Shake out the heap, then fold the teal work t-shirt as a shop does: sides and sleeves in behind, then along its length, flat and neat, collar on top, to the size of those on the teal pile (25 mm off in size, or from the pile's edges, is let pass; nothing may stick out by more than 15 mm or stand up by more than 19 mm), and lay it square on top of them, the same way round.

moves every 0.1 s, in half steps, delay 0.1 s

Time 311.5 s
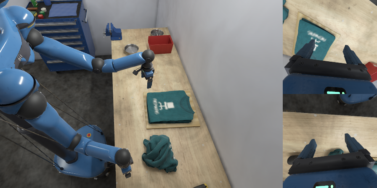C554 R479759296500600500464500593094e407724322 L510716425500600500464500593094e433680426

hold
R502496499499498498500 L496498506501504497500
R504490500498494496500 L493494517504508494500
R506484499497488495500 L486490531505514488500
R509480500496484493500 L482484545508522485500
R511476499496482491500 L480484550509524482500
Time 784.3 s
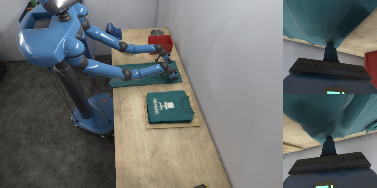C554 R587776490565575515486492599000e472735459 L578776541566575503487508599000e459733542

R500500509 L500500496
hold
hold
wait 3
L498498501
hold
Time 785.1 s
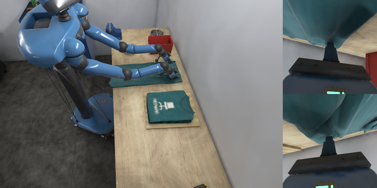C554 R587776492565574516486491599000e472734459 L578776540566575502487509599000e459733542

L500498500
hold
hold
R500490500 L498490501
R500480500498500501510 L496480502499498498510
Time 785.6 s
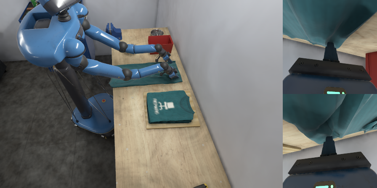C554 R587776492565574516486491599000e472734459 L578776540566575502487509599000e459733542

R498470501497500499507 L496472502499498498507
R495464503499500498513 L497466504501500497514
R493466504501500502500 L500468509
R489470505499500503512 L503474516500500500513
R485472510499500503500 L506478526
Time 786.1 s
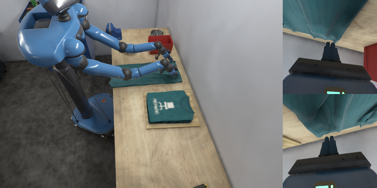C554 R586768492565574516486491599004e472734460 L578768542567574503486509599011e459734542

R480478514500500504522 L508482534500500500510
R481482516 L507486532
R484488512499500503500 L505490524
R491494504 L503496514
R498496501
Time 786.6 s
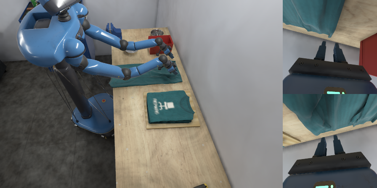C554 R581763495563576515486492599026e470736462 L580764550567574503486509599028e461731546

hold
hold
R511514499498500496505
R521530498496500493510
R525538497496500493500
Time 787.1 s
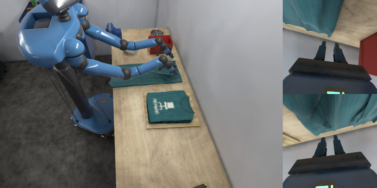C554 R584766495565575514486493599030e471735462 L580764550567574503486509599028e461731546

R525536497496500493500
R514532497
R504528500
R500526500
R500522500
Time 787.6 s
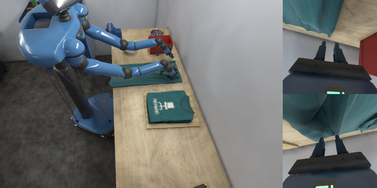C554 R587775495567573513486495599036e472733462 L580764550567574503486509599028e461731546

R500514500
hold
hold
R497500499500500500490
R498500501500500500490
R500500500500500500490
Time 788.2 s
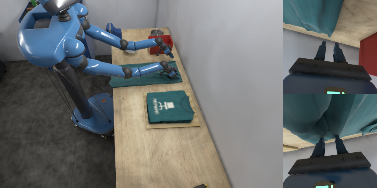C554 R587777495567573513486495599036e472733462 L580764550567574503486509599028e461731546

R500498500500500500490
hold
hold
R500500500500500500490
R500500500500500500490
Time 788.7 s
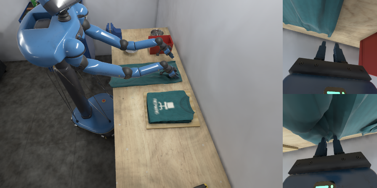C554 R587777495567573513486495599024e472733462 L580764550567574503486509599028e461731546

R500498500500500500497
hold
hold
hold
R500500500500500500494
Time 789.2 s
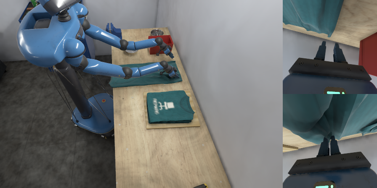C554 R588777495567573513486495599011e472733462 L580764550567574503486509599028e461731546

R499500498500500500494
hold
hold
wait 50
R501494502
R502488504502502499500
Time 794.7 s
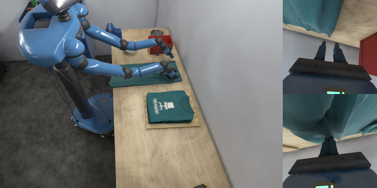C554 R587777495567573513486495599004e472733462 L580764550567574503486509599028e461731546

R501482506504502498500
R501482506503500496500
R504486507
R505490511502500499500
R505494515
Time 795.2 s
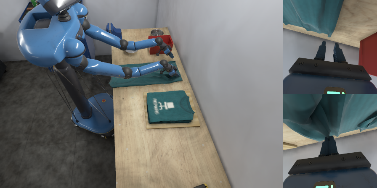C554 R588773497568572514487493599004e473732463 L580764550567574503486509599028e461731546

R503498516
R504496518
R503496521
R504498518
R504498513
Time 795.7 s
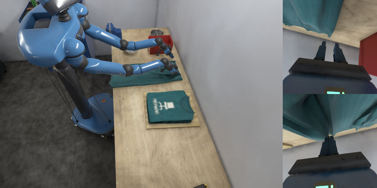C554 R590773501568572514487493599004e474728465 L580764550567574503486509599028e461731546

hold
hold
hold
R500510500
R501518502500500500511
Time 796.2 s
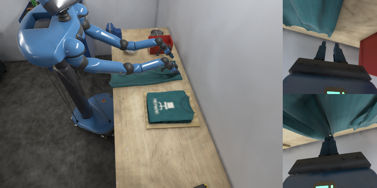C554 R590772503568572514487493599004e475725466 L580764550567574503486509599028e461731546

R501512502
R498504501
hold
hold
R500498500
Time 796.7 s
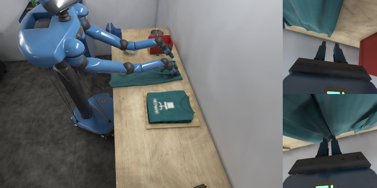C554 R590775503568572514487493599015e476724466 L580764550567574503486509599028e461731546

hold
hold
R500496500
R499482498
R496468497500500500503
R496464495
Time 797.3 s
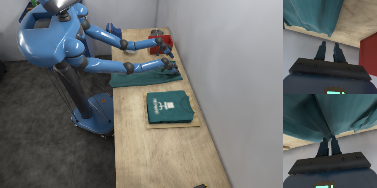C554 R590772503568572514487493599015e475726466 L580764550567574503486509599028e461731546

R496464493500500500506
R495474480
R494486465501500502504
R494490456502500504500
R494490456502498504503
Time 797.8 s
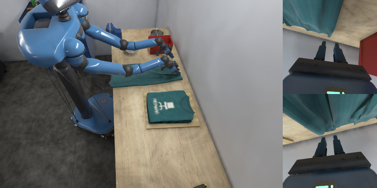C554 R589766497568572515487492599025e474731462 L580764550567574503486509599028e461731546

R492492457500498504500
R494490461
R497494475501500502500
hold
hold
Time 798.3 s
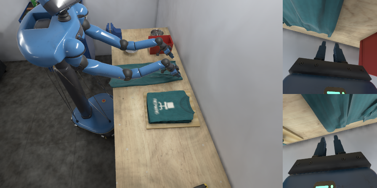C554 R588764488566574516486491599028e473733458 L580764550567574503486509599028e461731546

hold
R507502501501502497500 L506502499501500497500
R515506499500502496500 L513506496501500493500
R521512498500502491500 L522514494500500491500
R526518498502502490500 L524520495502498490500
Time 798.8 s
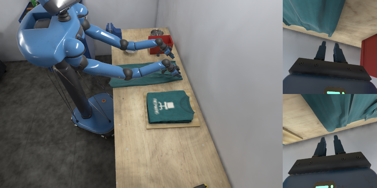C554 R590765488567572515487491599028e474732458 L582766549569572503486509599028e461730546

R524524499501500493500 L521522497503498492500
R521526498501500493500 L516526497501500493500
R515528499 L511526499
R506530499 L504530500
R502524499 L503524501
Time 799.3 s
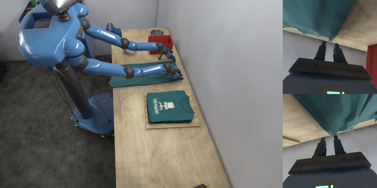C554 R596772488572568516487491599028e476728458 L587773548573568504486509599028e464726545

R500520500 L500518500
hold
R498502501
hold
hold
R500500500
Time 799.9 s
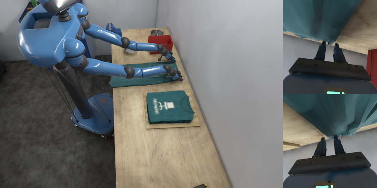C554 R596776488572568516487491599028e477727458 L587776548573568504486509599028e465724545

R499506503 L498506501
R500508504 L498510501
hold
hold
R498500501 L500500500
